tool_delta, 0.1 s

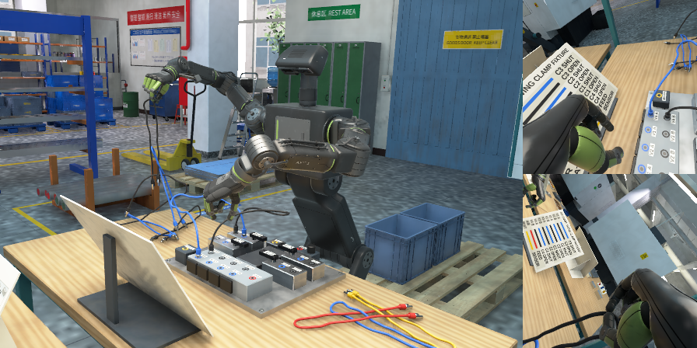R -391 148 1732, -37 85 -36, -10 -42 -90, 0, tips 17 34 107, 19 50 108, 7 45 63, -10 43 56, -22 42 51. L -90 382 1165, 3 95 30, 100 -1 -10, 15, tips 15 -26 124, 15 -68 126, 6 -43 74, -10 -40 66, -21 -39 60. Base. Camera 612, 1 23 97, 100 -3 0

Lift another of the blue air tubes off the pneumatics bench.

R500500500t501508496i502492494m500500500r500500500l501499501 L500500500500500500501t500500501i500500500m500499500r500500499l500500500 B500500500
